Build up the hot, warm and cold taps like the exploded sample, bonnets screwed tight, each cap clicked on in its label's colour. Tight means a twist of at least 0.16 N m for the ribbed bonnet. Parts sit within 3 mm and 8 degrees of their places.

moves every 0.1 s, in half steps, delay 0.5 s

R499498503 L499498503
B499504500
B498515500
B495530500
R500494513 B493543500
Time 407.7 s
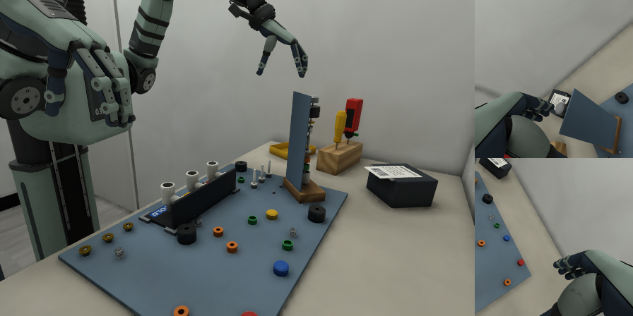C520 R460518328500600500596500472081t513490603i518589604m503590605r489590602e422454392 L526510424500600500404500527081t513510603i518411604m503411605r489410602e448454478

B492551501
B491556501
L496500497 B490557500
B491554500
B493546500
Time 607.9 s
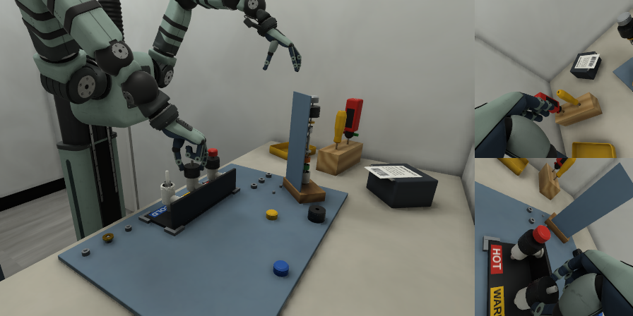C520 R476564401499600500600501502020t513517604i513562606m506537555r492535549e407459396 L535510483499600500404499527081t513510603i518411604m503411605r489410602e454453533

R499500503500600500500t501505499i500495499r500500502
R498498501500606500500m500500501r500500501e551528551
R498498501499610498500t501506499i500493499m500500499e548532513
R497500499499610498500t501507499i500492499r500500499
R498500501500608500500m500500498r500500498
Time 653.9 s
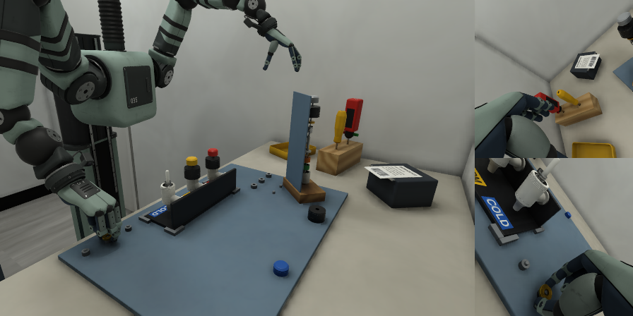C520 R440584362508600497593492463008t513524604i513552605m505536560r492534554e411474382 L535510483500600500404499527081t513510603i518411604m503411605r489410602e454453533

R503456505r500500498
R516434519498498501500t501507499m500500497r500500498
R534422535498494501500
R546422547500494500500m500501498r500501498
R553428552500494500500e554458605
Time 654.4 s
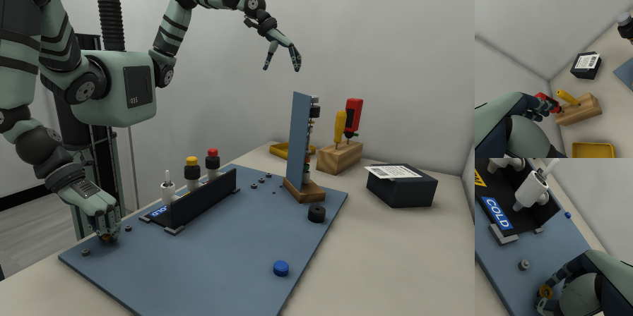C520 R440584362508600497593492463007t512524604i513552605m505536559r491534552e411474382 L535510483500600500404499527081t513510603i518411604m503411605r489410602e454453533

R557432555500494500500e559470611
R560438556500494500500
R555452551500494500500
R546466545
R530484530
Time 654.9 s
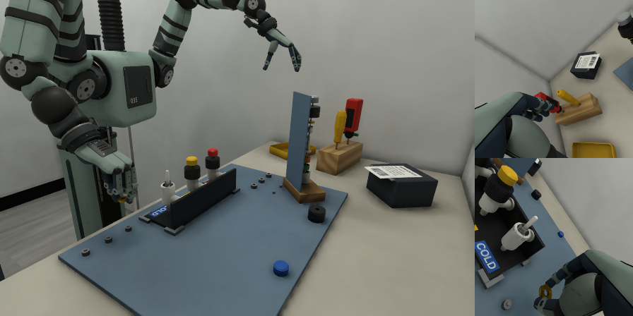C520 R449565370508600497594491467008t513524604i513552605m505537555r491534549e415460399 L535510483500600500404499527081t513510603i518411604m503411605r489410602e454453533

R517500516
R508504507
hold
hold
R496498502
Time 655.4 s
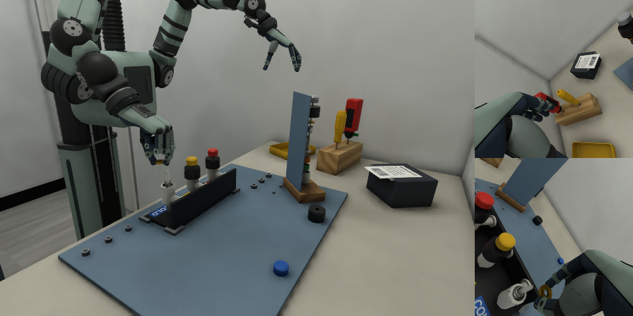C520 R464553383508600497595491471008t513524605i513552605m505537554r491535548e425454426 L535510483500600500404499527081t513510603i518411604m503411605r489410602e454453533

hold
hold
hold
R496498500
hold
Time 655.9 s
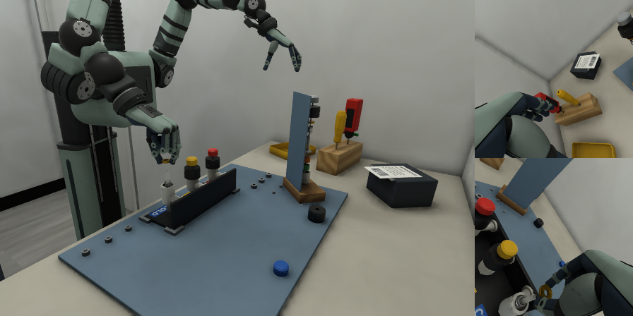C520 R465553385508600497595491471008t513524605i513552605m505537554r491535548e427454429 L535510483499600500404499527081t513510603i518411604m503411605r489410602e454453533

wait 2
R502510504501498502500
R502520504502498504500
R501522502502500504500
R499520503
R499520503
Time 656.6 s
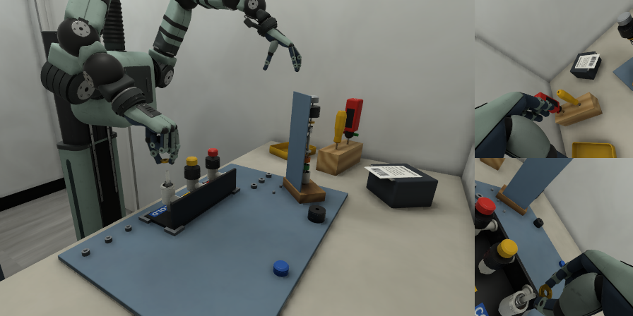C520 R465553384508600497595491471008t513524605i513552605m505537554r491535548e427454428 L535510483500600500404499527081t513510603i518411604m503411605r489410602e454453533

R496522502
R496524500
R498522501
R500516500
hold
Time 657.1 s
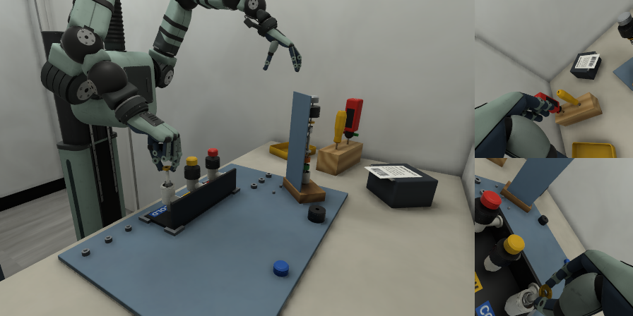C520 R466558385506600499596494471008t513524605i513552605m505537554r491535548e430456426 L535510483499600500404499527081t513510603i518411604m503411605r489410602e454453533

R499500503
hold
hold
hold
R498500501t500506498i501495499r500501500
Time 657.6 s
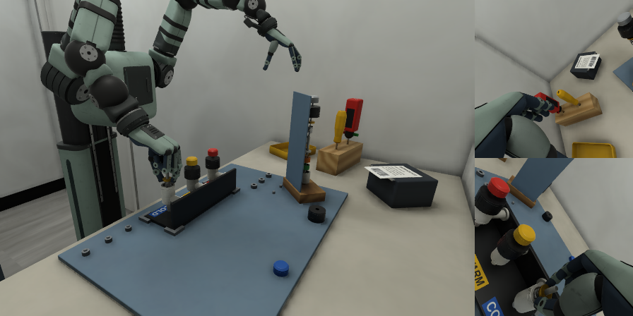C520 R465564385506600499596494471008t513524605i513552605m505537554r491535548e433459421 L535510483500600500404499527081t513510603i518411604m503411605r489410602e454453533

R496502502t500502500i500498500r500501500
Rt500499500i500500499r500499500
Ri500500499r500499500
R498498501t500499500i500501500
R498494501t500499500i500501500
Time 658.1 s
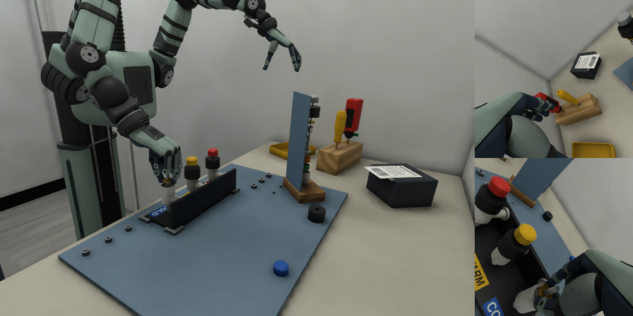C520 R465564385506600498596494471008t513524605i513552605m505537554r491535548e433459421 L535510483500600500404499527081t513510603i518411604m503411605r489410602e454453533

R498478501t500497500i500503500
R503456501t500494500i500507500m500500502r500500502
R520438504t501491500i500510501m500499503r500499504e487482557
R541432503t501490500i500512501m500500505r500499505e496488566
R570450502501498502500t500489500i500512500m500500505r500500504e518504551
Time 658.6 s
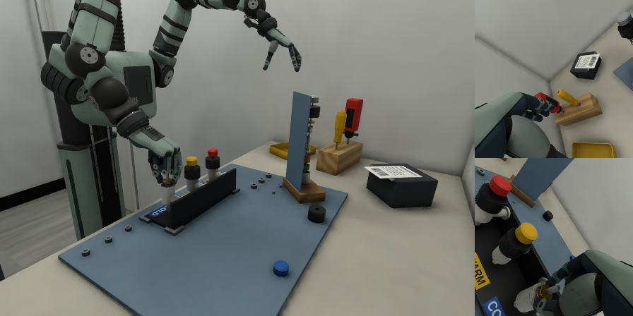C520 R465564385506600498596494471010t512523605i513554605m505537554r491535548e433459420 L535510483499600500404499527081t513510603i518411604m503411605r489410602e454453533

R594474502m500500504r500500503e537520531
R603496502499498503500m500500503e545530516
R604508504499498503500e546534505
R602512505501496502500m500500501r500500501e548538495
R599516504
